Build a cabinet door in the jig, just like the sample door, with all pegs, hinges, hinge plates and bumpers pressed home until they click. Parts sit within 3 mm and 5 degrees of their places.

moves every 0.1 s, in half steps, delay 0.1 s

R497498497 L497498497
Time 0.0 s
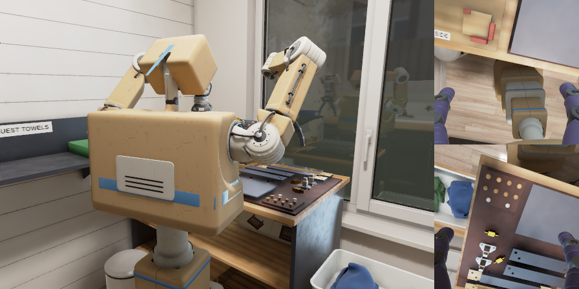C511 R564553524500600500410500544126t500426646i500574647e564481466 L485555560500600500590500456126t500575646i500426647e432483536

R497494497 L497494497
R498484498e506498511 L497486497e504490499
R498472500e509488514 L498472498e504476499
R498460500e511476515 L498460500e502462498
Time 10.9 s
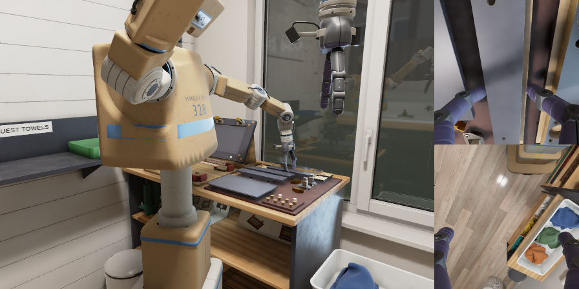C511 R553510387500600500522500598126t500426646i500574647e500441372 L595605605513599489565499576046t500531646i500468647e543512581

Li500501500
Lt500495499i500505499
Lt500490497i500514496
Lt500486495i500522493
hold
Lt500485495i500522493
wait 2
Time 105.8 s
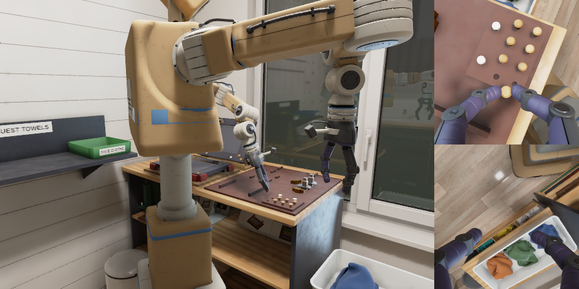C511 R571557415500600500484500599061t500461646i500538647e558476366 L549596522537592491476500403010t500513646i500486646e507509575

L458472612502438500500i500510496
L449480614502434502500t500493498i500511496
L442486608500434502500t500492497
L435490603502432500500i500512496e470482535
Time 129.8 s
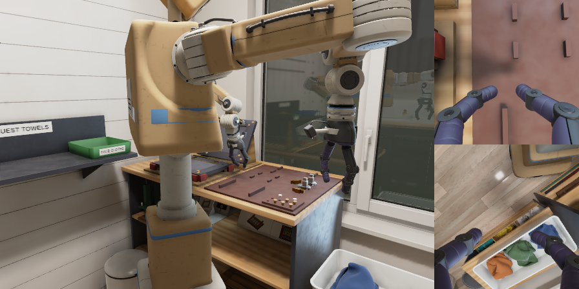C511 R571557415500600500484500599061t500461646i500538647e558476366 L531593584526593528573500431022t500520647i500481647e486493598

L540506380500554500500e565508455
L538506379498554500500e560508449
L538506381498554500500
L538508381498554500500
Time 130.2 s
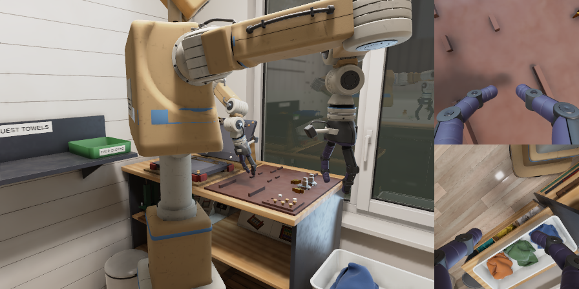C511 R571557415500600500484500599061t500461646i500538647e558476366 L541594556535593514537500407022t500520647i500481647e502496585

L537508383498554500500
L538508379498556500500
L537510383498554500500
L536512389500550500500
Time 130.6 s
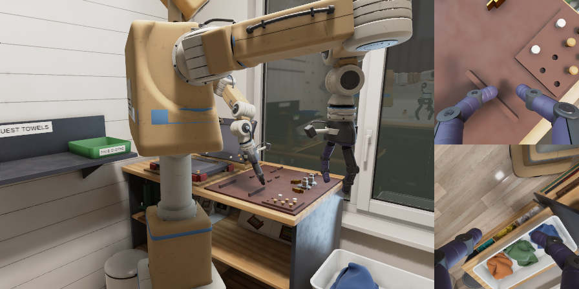C511 R571557415500600500484500599061t500461646i500538647e558476366 L548596535537593502504500400022t500520647i500481647e509498576

L533512405500544498500
L524512427498534498500
L514512452498524500500
L505506478498512500500
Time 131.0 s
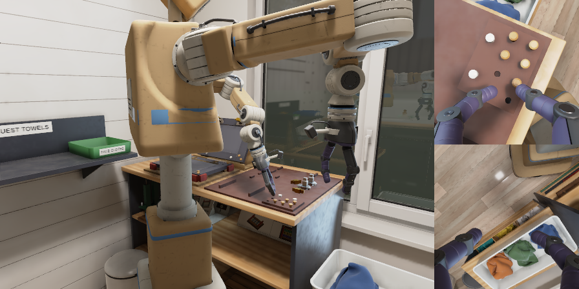C511 R571558414500600500484500599061t500461646i500538647e558476366 L556600513536593490471500404022t500520647i500481647e516501562

hold
hold
L498498502
hold
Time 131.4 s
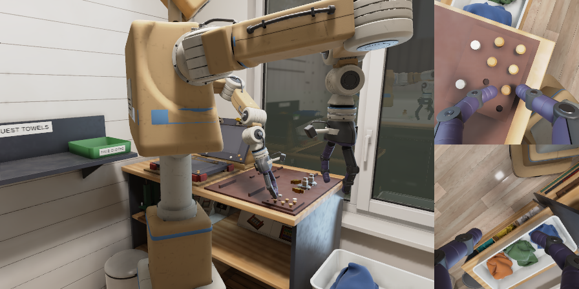C511 R571557415500600500484500599061t500461646i500538647e558476366 L556601511535593488468500405022t500520647i500481647e516502561

L498502502
L496510501
L496518501
L498522502
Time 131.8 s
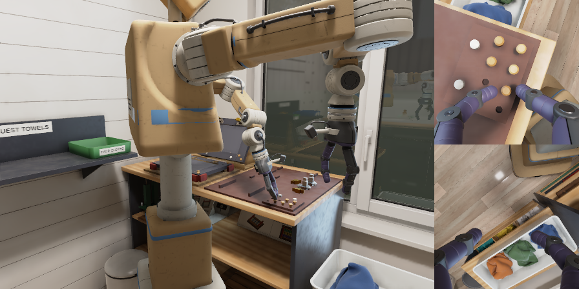C511 R571558415500600500484500599061t500461646i500538647e558476366 L556602511535593488468500405022t500520647i500481647e516503561

L498520502
L497514503
L496508501t500494500i500505500
L498502502
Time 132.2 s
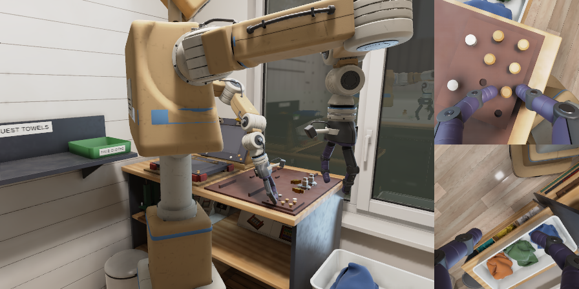C511 R571558415500600500484500599061t500461646i500538647e558476366 L556606511535593488468500405021t500519647i500481647e515506560

Li500505500
Lt500495498i500505498
Lt500494497i500507497
L497500503t500494497
